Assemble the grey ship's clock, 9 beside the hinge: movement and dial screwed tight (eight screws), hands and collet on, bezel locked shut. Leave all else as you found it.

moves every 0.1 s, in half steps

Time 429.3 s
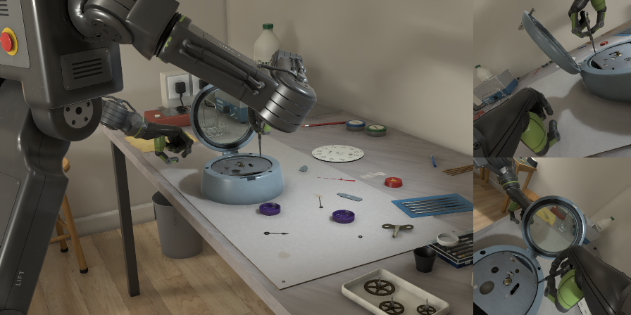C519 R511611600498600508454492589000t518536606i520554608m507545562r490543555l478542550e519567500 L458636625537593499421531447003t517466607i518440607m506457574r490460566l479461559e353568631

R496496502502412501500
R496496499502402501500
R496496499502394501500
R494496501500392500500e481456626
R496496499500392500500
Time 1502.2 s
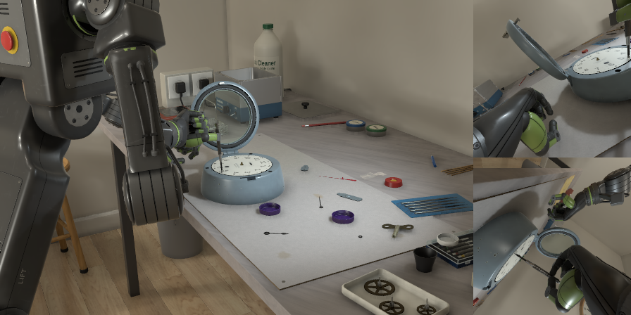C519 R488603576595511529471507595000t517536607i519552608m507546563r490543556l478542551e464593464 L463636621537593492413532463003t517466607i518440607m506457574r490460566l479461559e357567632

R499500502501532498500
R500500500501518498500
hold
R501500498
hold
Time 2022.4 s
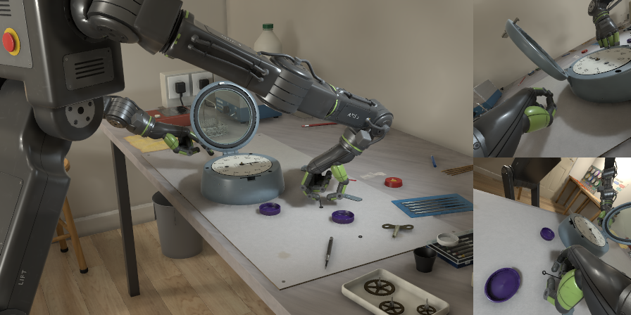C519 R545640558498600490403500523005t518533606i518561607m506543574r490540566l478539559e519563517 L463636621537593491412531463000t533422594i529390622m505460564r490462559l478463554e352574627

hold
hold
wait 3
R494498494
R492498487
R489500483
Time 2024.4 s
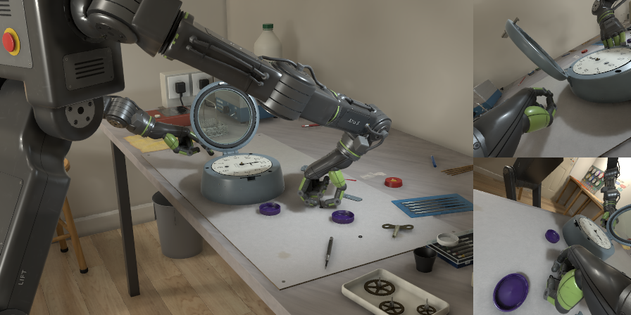C519 R543642554498600490403500523005t518533606i518561607m506543574r490540566l478539559e520565511 L463636621537593491412531463000t533422594i529390622m505460564r490462559l478463554e352574627

R497500498
R498500499
R498500499
hold
R496500499
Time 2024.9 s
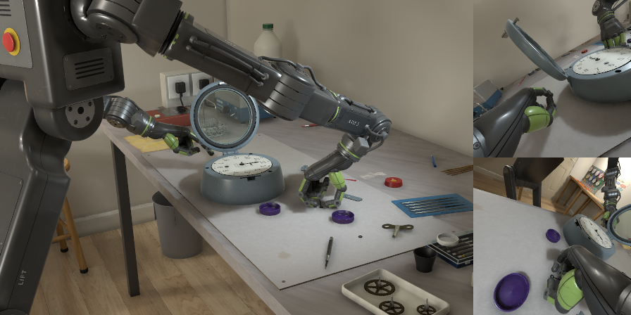C519 R543643554498600490403500523005t518533606i518561607m506543574r490540566l478539559e520565512 L463636621537593491412531463000t533422594i529390622m505460564r490462559l478463554e352574627

R497500501
R498500499
R498500499
hold
R498496499t500500501i500499501
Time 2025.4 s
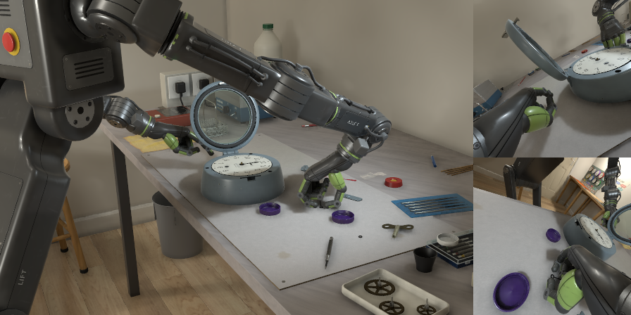C519 R543643554498600490403500523005t518533606i518561607m506543574r490540566l478539559e519565512 L463636621537593491412531463000t533422594i529390622m505460564r490462559l478463554e352574627

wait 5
R497500498i499500500
hold
hold
R496502499
hold
hold
Rt500504500i501495500
hold
Rt500504500
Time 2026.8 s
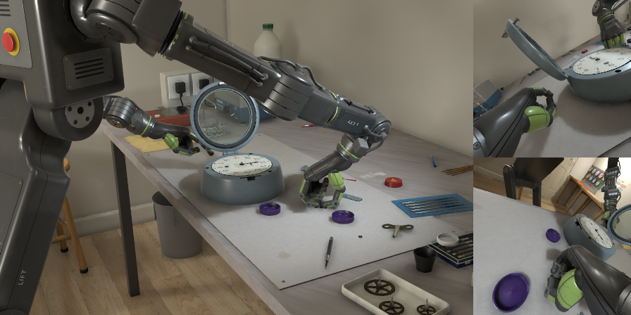C519 R543643554498600490403500523000t518536606i519557608m506543574r490540566l478539559e519565512 L463636621537593491412531463000t533422594i529390622m505460564r490462559l478463554e353574627

Ri500495500
Rt500497500i500499500
Rt500500499i500498499m500500498r500501498l501500499
R499500497t500502498i500497498m501500497r500500497l501500497
R499500497t500503499i500497499m501500497r500500497
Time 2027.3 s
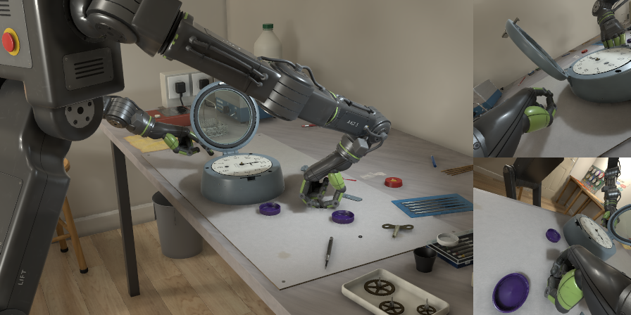C519 R543643554498600490403500523000t518536605i519555607m506543572r490540564l479539557e519565512 L463636621537593491412531463000t533422594i529390622m505460564r490462559l478463554e353574627

Rm500500497r500500497l500500497
Ri500498500m500500497r500500497
R496500499t500502500i500498500m500500497r500500497l500500498
Rm500500497r500500497l500501498
Rt500503499m500500497
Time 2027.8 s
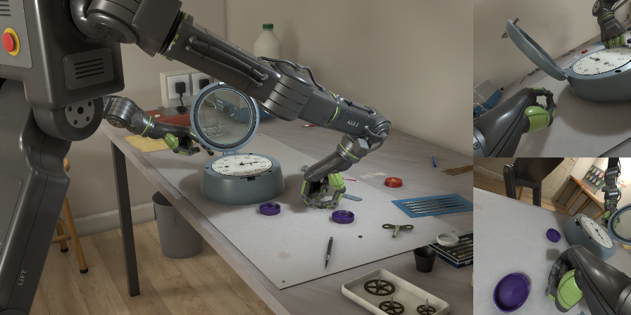C519 R543644554498600490403500523000t518538605i519551606m507543567r490540560l479540554e519565512 L463636621537593491412531463000t533422594i529390622m505460564r490462559l478463554e353574627

Ri500498500m500501498r500501498l500501498
R498500499m500501498
Rt500503499r499501499l500501499
Rr499501499
R498494499
R496490499r500501499
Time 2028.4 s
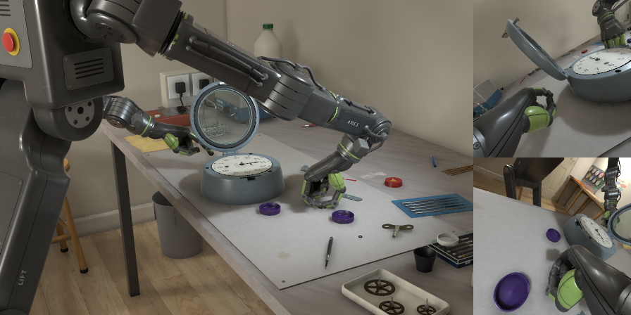C519 R543643554498600490403500523000t517539605i519551606m507544565r490542558l478541552e519565512 L463636621537593491412531463000t533422594i529390622m505460564r490462559l478463554e352574627

R496490499i500498499
R497492498t500503499
hold
hold
Rt501503499
hold
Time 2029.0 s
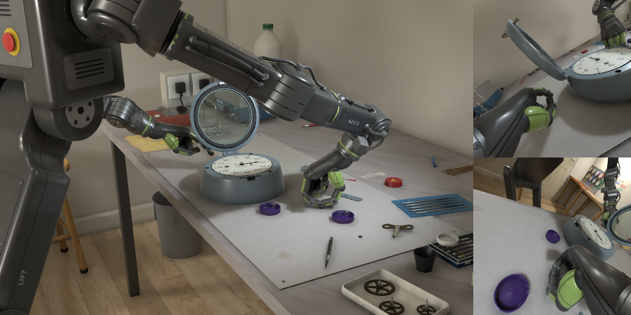C519 R543642554498600490403500523000t517540605i519551607m507544565r490542557l478541552e520565511 L463636621537593491412531463000t533422594i529390622m505460564r490462559l478463554e352574627

R499496502502494501500t500501500i500499500m500500501r500500501l501499501
R503494507504486501500t500498500i499504500m500500505r500500502l501498503
R503492509504482501500t500495501i499509501m500500504r500498506l501498506
R503492509506480502500t500494501i499509501m500500507r500499504l500499505
R501494506504486501500
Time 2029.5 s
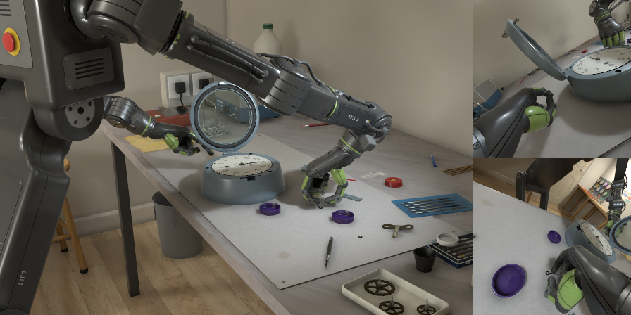C519 R544641556497600494400498510003t517534606i518560608m507544571r490541562l479539558e519564517 L463636621537593491412531463000t533422594i529390622m505460564r490462559l478463554e352574627

Rt500498500m500499504r500500502l500500502
R498498499500498500500m499500502
Rr500500502
Rr500500502
R496496499
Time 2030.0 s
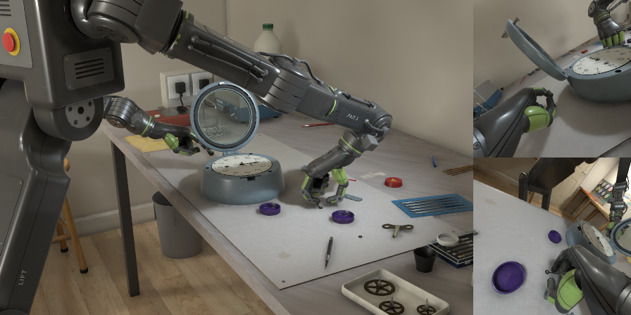C519 R544641556498600494400498508004t517533606i518561608m506544574r490541565l479539559e519563519 L463636621537593491412531463000t533422594i529390622m505460564r490462559l478463554e352574627

hold
hold
hold
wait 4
R494498494
R493498488
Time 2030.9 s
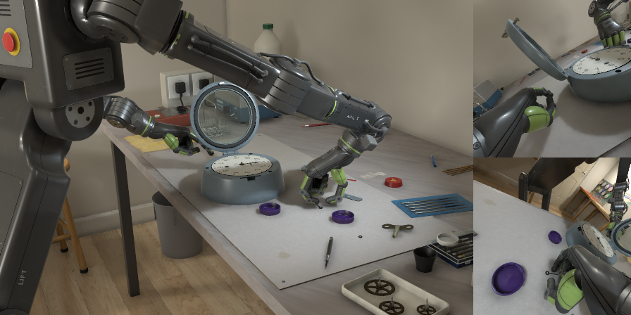C519 R544642556498600494400498508004t517533606i518561608m506544574r490541566l479539559e519564518 L463636621537593491412531463000t533422594i529390622m505460564r490462559l478463554e352574627

R493498486
R492500487
R492502490
R497502493
hold
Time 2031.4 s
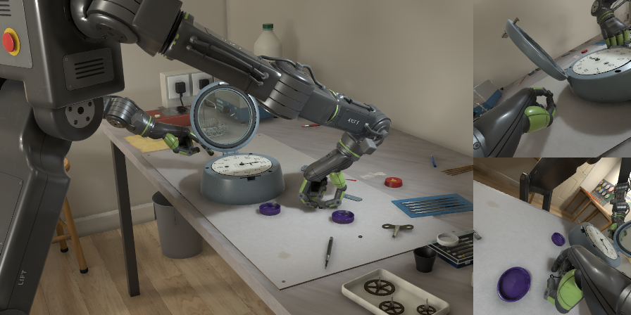C519 R543643553498600494400498508004t517533606i518561608m506544574r490541566l479539559e519565513 L463636621537593491412531463000t533422594i529390622m505460564r490462559l478463554e352574627

hold
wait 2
R496498499
R496500499
R498500499
R498500499
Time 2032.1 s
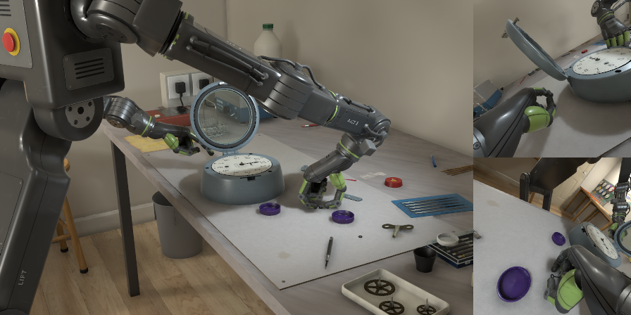C519 R543643553498600494400498508004t517533606i518561608m506544574r490541566l479539559e519565513 L463636621537593491412531463000t533422594i529390622m505460564r490462559l478463554e352574627

hold
R498500499
hold
R497496498
Ri500499500
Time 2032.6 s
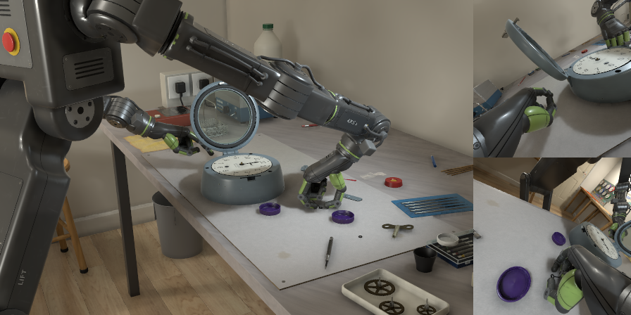C519 R543643553498600494400498508004t517533606i518561608m506544574r490541566l479539559e519565514 L463636621537593491412531463000t533422594i529390622m505460564r490462559l478463554e352574627

R498498499
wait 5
R497502498i499500500
hold
R497504498t500500501
hold
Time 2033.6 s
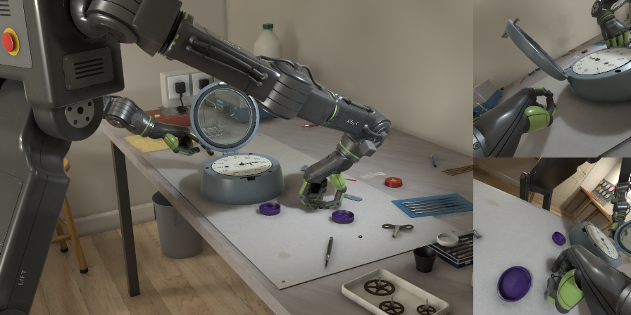C519 R543643553498600494400498508004t517533606i518560607m506544574r490541566l479539559e519565514 L463636621537593491412531463000t533422594i529390622m505460564r490462559l478463554e352574627

hold
Rt500504501i500496501
hold
Ri500495500
R497502498t500502500i500495500
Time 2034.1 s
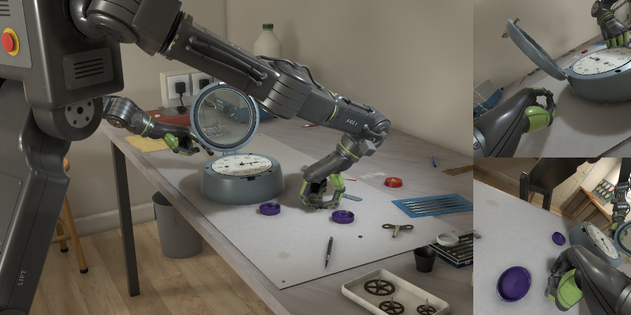C519 R543643553498600494400498508000t517537606i518557608m506544574r490541566l479539559e519565514 L463636621537593491412531463000t533422594i529390622m505460564r490462559l478463554e353574627

hold
Rt500498499i500499499
Rt501501499i501497499m500500498r500500498l500500499
Rt501503498i501496498m500500497r500500497l501500497
Rm500500497r500500497
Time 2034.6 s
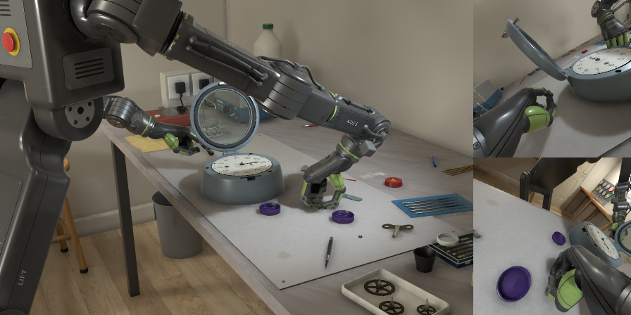C519 R543644553498600494400498508000t518539605i520552606m506543572r490541563l479539557e519565514 L463636621537593491412531463000t533422594i529390622m505460564r490462559l478463554e353574627

R498502499t500503499m500500497r500500497l501501497
Ri500498500m500500497r500500497
Rm500500497r500500497l500500498
Rm500500497r500500497l500500498
R497502498m500500497l500500498
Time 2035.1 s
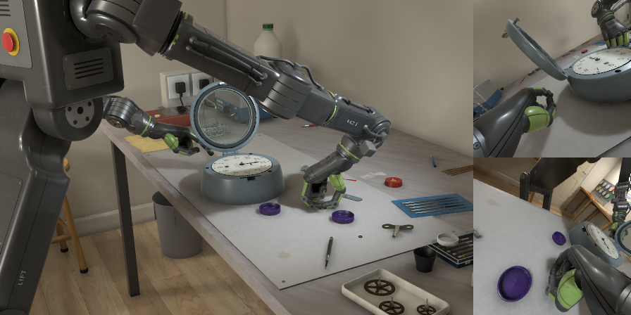C519 R543644553498600494400498508000t518539605i520551606m506544567r490540559l479540554e519565515 L463636621537593491412531463000t533422594i529390622m505460564r490462559l478463554e352574627

Ri500498500m500500497r500501497l500501498
Rm500500497l500501498
Rm500501498
Rt500503500m500501498r499501499l500501499
hold
Rr500502499
hold
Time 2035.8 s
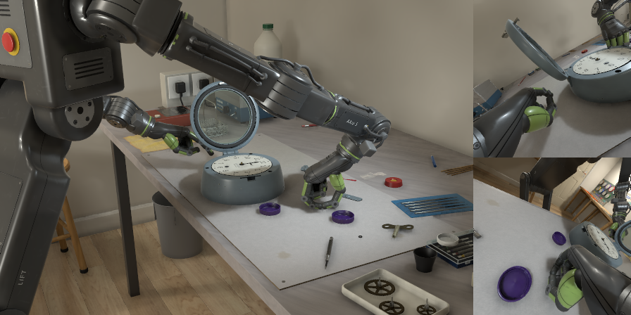C519 R543644553498600494400498508000t518539605i519551606m506545563r490543556l478542551e519565514 L463636621537593491412531463000t533422594i529390622m505460564r490462559l478463554e353574627

R498496499
R498494499
R496490499
Rt501503499i501497499m500500501
Rr499500500
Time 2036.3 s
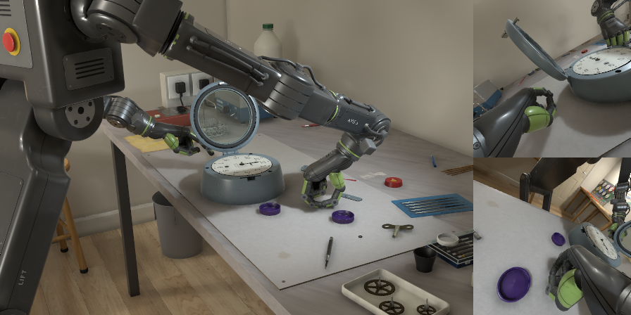C519 R543643553498600494400498508000t518540606i520551607m506545563r490543556l478542551e519565513 L463636621537593491412531463000t533422594i529390622m505460564r490462559l478463554e352574627

Rt501504498i501496498
Ri500496498m500500499
hold
hold
R498496503m500500501
